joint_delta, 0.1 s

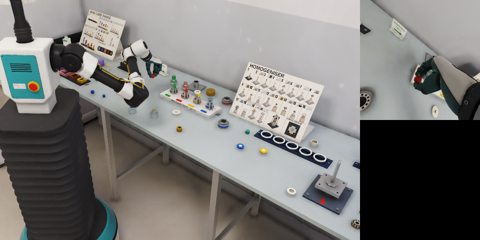R joints 9 49 110 22 -90 53, 451 -493 149, 0 0 -100, 74 -68 0, 16, tips 15 30 125, 24 60 126, 6 61 126, -10 41 62, -21 40 56. Torso joints 391. Base. Camera -1352 -623 1017, 84 -2 -55, -1 -100 2

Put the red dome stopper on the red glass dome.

R476613443571538593485t500504499i499498500m500498499r500500500l500500500 B500500500
